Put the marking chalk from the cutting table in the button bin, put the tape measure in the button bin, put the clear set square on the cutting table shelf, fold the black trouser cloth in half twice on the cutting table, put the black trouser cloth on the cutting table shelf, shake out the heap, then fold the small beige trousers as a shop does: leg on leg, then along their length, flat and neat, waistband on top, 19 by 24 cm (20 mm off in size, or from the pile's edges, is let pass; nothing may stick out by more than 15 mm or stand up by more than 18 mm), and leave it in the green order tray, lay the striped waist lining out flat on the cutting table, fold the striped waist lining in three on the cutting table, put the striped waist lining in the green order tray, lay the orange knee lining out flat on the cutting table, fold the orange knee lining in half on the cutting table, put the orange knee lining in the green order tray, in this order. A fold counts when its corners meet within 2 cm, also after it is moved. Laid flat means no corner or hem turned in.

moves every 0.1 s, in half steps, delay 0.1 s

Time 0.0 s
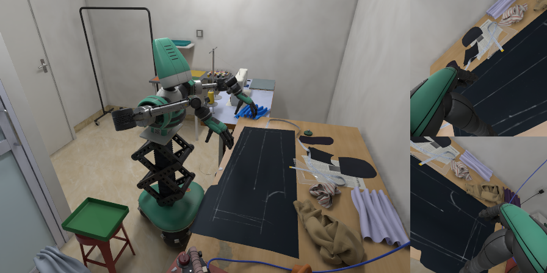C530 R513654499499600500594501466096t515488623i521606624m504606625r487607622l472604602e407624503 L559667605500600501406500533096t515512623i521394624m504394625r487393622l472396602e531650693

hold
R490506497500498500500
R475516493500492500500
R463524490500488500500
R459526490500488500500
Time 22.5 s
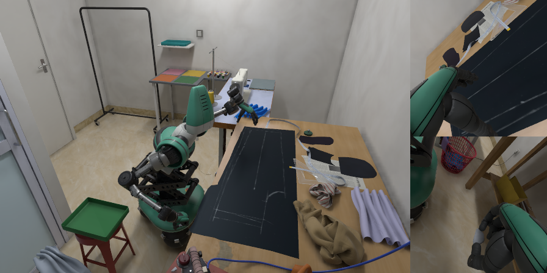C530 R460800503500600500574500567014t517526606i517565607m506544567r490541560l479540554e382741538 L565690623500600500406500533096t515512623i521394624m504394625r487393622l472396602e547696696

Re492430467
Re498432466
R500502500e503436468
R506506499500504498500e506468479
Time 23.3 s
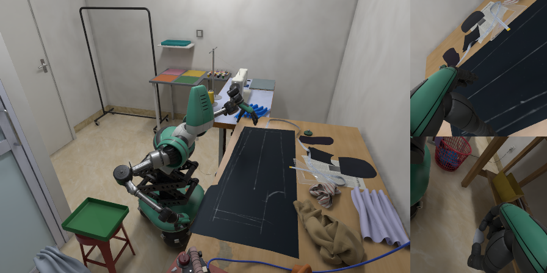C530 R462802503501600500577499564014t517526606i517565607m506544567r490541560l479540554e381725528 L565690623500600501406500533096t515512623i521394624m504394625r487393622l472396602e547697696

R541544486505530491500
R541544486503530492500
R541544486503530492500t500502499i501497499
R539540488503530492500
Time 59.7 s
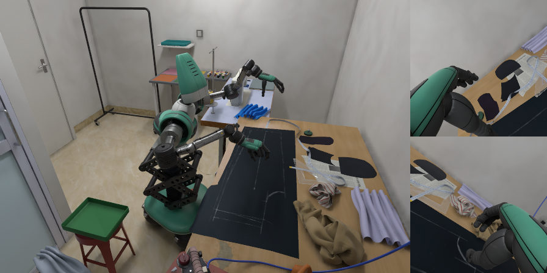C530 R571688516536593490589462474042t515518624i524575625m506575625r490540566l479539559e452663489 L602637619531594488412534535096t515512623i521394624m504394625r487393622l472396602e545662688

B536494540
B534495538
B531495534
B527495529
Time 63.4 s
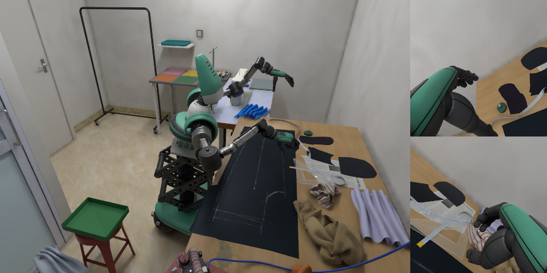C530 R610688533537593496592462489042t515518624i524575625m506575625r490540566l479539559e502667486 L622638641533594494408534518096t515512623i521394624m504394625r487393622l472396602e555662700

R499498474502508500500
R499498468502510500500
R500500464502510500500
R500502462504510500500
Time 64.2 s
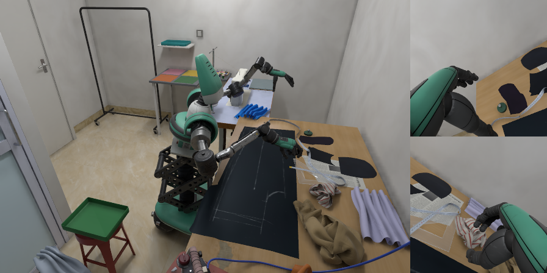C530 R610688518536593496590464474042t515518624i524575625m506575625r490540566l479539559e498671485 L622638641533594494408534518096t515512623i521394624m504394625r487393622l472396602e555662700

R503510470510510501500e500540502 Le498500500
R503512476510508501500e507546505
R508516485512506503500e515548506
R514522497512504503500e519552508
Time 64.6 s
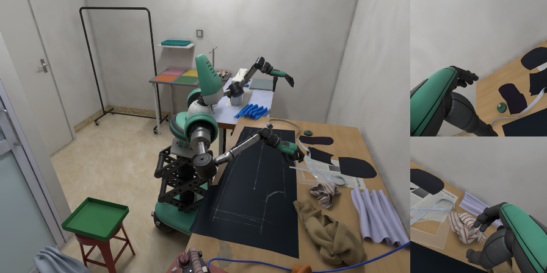C530 R610690513536593498588466467042t515518624i524575625m506575625r490540566l479539559e496677485 L622638641533594494408534518096t515512623i521394624m504394625r487393622l472396602e555662700

R517524506512502503500e523546510
R520516514510498503500e525532509
R523512524508496503500e533528511
R524508536508494503500e540528514
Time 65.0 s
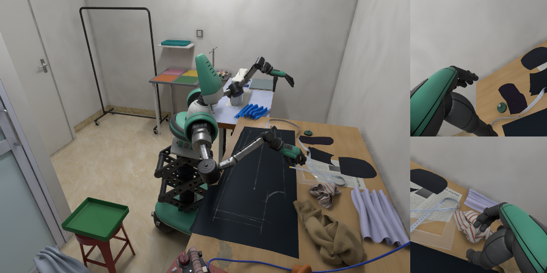C530 R614695514533594507589472463042t515518624i524575625m506575625r490540566l479539559e501686487 L623638641533594494408534518096t515512623i521394624m504394625r487393622l472396602e555662700

R527504543506492501500e542524516
R530498551504490502500e546516517
R528494557502490502500e550510519
R529490563500488500500e550502519
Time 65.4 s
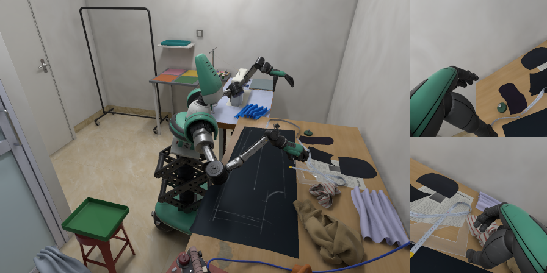C530 R620696524530594513591475468042t515518624i524575625m506575625r490540566l479539559e511690490 L622637641533594494408534518096t515512623i521394624m504394625r487393622l472396602e555662700

R527486564498486500500e550496519
R525480564496486500500e550490519
R523478564494488499500e548486519
R521476562492488497500e546482519
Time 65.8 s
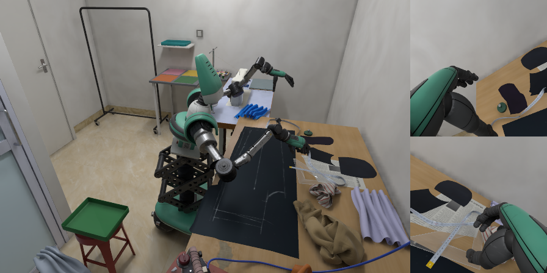C530 R626693538528595514594475477042t515518624i524575625m506575625r490540566l479539559e522690494 L622638641533594494408534518096t515512623i521394624m504394625r487393622l472396602e555662700

R516474559492488497500e542478520
R514474553490488499500e538474518
R511474547490490497500e534470517
R510476541490492497500e530474517
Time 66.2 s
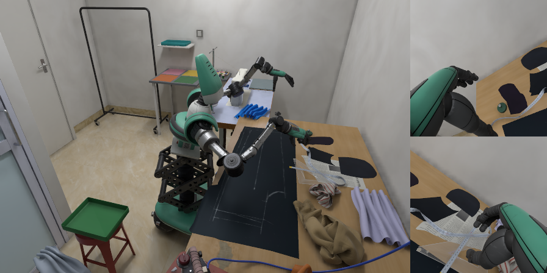C530 R629687550528595509595473488042t515518624i524575625m506575625r490540566l479539559e531685498 L622637641533594494408534518096t515512623i521394624m504394625r487393622l472396602e555662700

R508476535490492497500e526474515
R505478532490494497500e522474514
R505482526490496497500e517478510
R504484520492496499500e513480509
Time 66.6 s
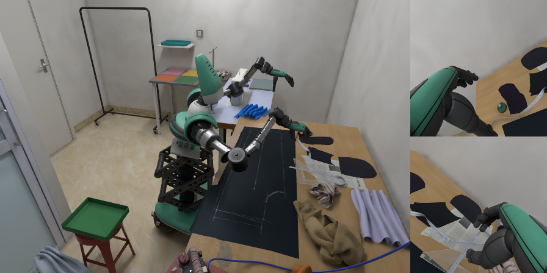C530 R631683556530595504595471494042t515518624i524575625m506575625r490540566l479539559e537680501 L622638641533594494408534518096t515512623i521394624m504394625r487393622l472396602e555662700

R501488514494496499500e509486505
R501490508e504490504
R500496504
R500496502
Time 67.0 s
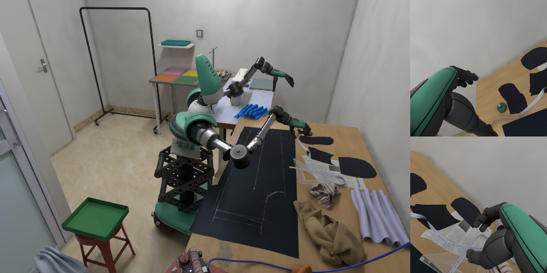C530 R632681559531595500595469498042t515518624i524575625m506575625r490540566l479539559e539676503 L622637641533594494408534518096t515512623i521394624m504394625r487393622l472396602e555662700

hold
hold
R509510509498500500500t500503500i500497500m500496500
R520522520t500505500i500495500m500495500
R534536533500500502500
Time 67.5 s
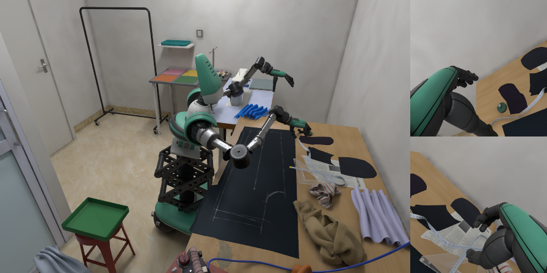C530 R633681560531595499595469498041t515519624i524575625m506574625r490540566l479539559e540676504 L622637641533594494408534518096t515512623i521394624m504394625r487393622l472396602e555662700

R542546540500500504500t500505499i500498500m500498499
R547550543t501513497i499494499m500494498r500500497l500501498
R547550543500500502500t500502500i500499500m500499500r500500499l500500501
R545550544500500502500t500506499i500496499m500496499r500500498l500500499
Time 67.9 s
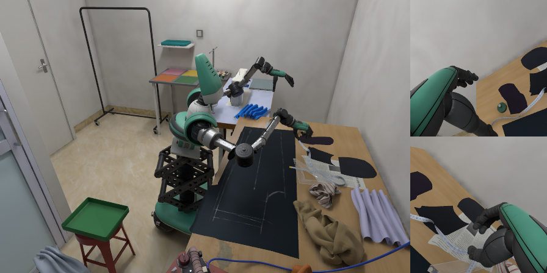C530 R641690568529596499596471498028t515526623i523570625m506569624r490540566l479539559e547680511 L622638641533594494408534518096t515512623i521394624m504394625r487393622l472396602e555662700

R545550544500500502500t499494502i501502501m500503501r500500502l500500502
R547550543e529508549
R547550543500500502500
R545550544500500502500i500501500
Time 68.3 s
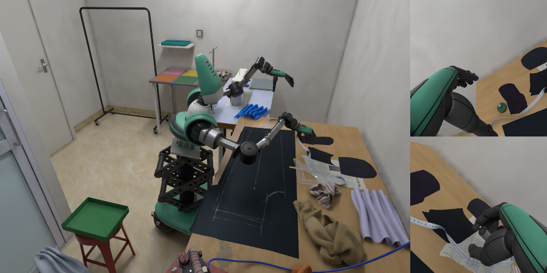C530 R650700576526596499596474498025t515528624i524568625m506568625r490540565l478539559e553683521 L622637641533594494408534518096t515512623i521394624m504394625r487393622l472396602e555662700

R543552546500500504500t500499500
R545552546500500504500
R543550544500500504500
R534540535500500504500
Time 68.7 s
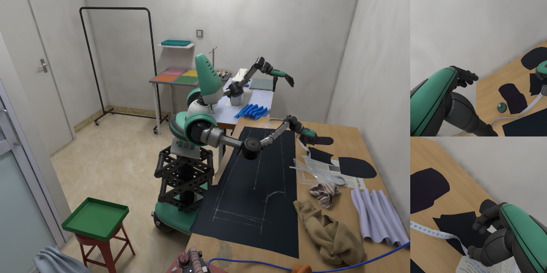C530 R661712586523597499597477498031t515524625i524570626m506570625r490540566l478539560e559685535 L622638641533594494408534518096t515512623i521394624m504394625r487393622l472396602e555662700

R525528526
R513514513
hold
hold
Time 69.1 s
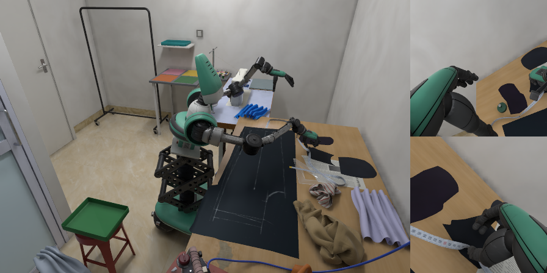C530 R667719592521598499598479498031t515524625i524570626m506570625r490540566l478539560e562685545 L622638641533594494408534518096t515512623i521394624m504394625r487393622l472396602e555662700

hold
hold
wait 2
R500496500
hold
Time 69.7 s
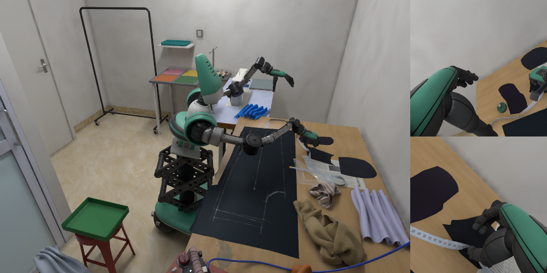C530 R667719592521598499598479498031t515524625i524570626m506570625r490540566l478539560e562685544 L622638641533594494408534518096t515512623i521394624m504394625r487393622l472396602e555662700

hold
hold
R498504500498498504500
R498510498499496510500
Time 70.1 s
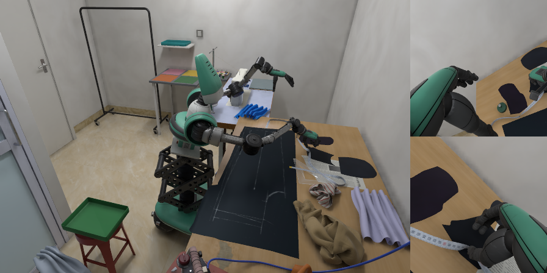C530 R667719592521598499598479498031t515524625i524570626m506570625r490540566l478539560e562685545 L622638641533594494408534518096t515512623i521394624m504394625r487393622l472396602e555662700

R498516498499494514500
R496522498500492518500
R496526498500492516500
R498524498499494512500
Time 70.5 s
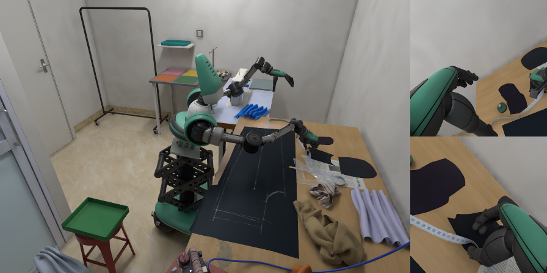C530 R666723591510600500599490503031t515524625i524570626m506570625r490540566l478539560e562684548 L622638641533594494408534518096t515512623i521394624m504394625r487393622l472396602e555662700

R500520498
R500514500500500502500
R500508500
hold
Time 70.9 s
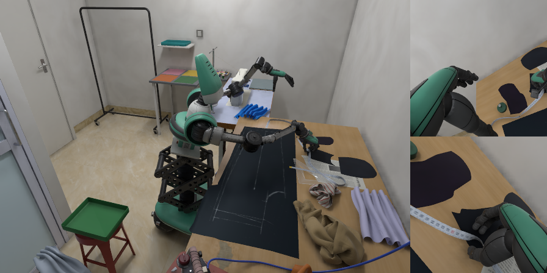C530 R665727591506600500600494505031t515524625i524570626m506570625r490540566l478539560e563685550 L622638641533594494408534518096t515512623i521394624m504394625r487393622l472396602e555662700

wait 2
Rt500506500i500495500m500495500
hold
Rt500506500i500494500m500495500
Rt500505500i500494500m500495500
